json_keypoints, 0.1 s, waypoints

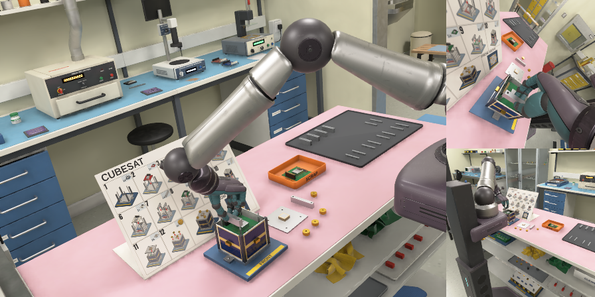R 497 306 1004, 1 -5 -100, 9 -99 6, 7, tips 15 35 124, 24 57 125, 6 57 126, -10 43 56, -22 42 51. Base. Camera -223 833 1585, 73 -55 -41, -64 -75 -14
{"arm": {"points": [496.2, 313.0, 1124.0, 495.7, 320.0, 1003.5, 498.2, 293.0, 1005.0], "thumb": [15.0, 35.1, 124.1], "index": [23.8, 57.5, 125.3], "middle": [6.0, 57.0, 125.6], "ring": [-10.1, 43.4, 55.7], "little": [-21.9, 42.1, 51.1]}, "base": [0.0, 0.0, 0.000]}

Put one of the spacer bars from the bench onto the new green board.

{"arm": {"points": [495.5, 312.7, 1119.7, 495.3, 316.5, 999.3, 497.0, 296.6, 1000.3], "thumb": [16.9, 49.6, 118.8], "index": [22.7, 52.1, 122.9], "middle": [5.6, 50.3, 122.3], "ring": [-10.2, 43.7, 55.5], "little": [-21.1, 40.8, 52.2]}, "base": [0.2, 0.1, 0.001]}
